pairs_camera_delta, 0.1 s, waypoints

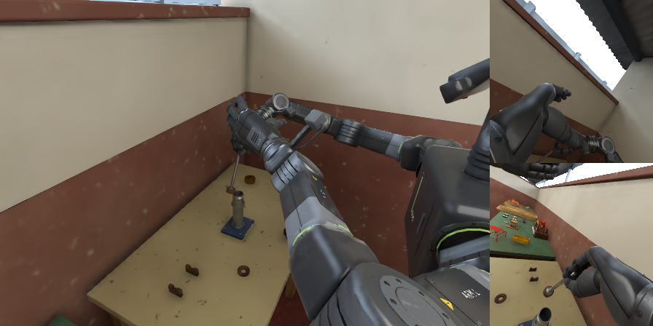R -15 -37 898, -28 96 3, -78 -21 -58, 0, tips 15 39 123, 25 50 125, 5 46 123, -10 43 56, -22 41 51. L 36 -120 641, 17 -46 87, 90 43 5, 96, tips 15 12 123, 21 -106 124, 4 -106 125, -13 -107 122, -28 -104 102. Base. Camera 724, 2 -87 -49

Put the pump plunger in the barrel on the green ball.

R: position x=+7 y=-4 z=+12 rotation rx=+0.2 ry=-1.8 rz=-0.2 thumb thumb_x=+2 thumb_y=+9 thumb_z=-3 index index_x=-3 index_y=-8 index_z=-3 middle middle_x=+0 middle_y=-2 middle_z=-1 ring ring_x=+0 ring_y=+0 ring_z=+0 little little_x=+1 little_y=+0 little_z=+0 | L: position x=-1 y=+0 z=-1 rotation rx=+0.0 ry=-0.1 rz=+0.0 | base forward=+0 left=+0 turn_left=+0.0
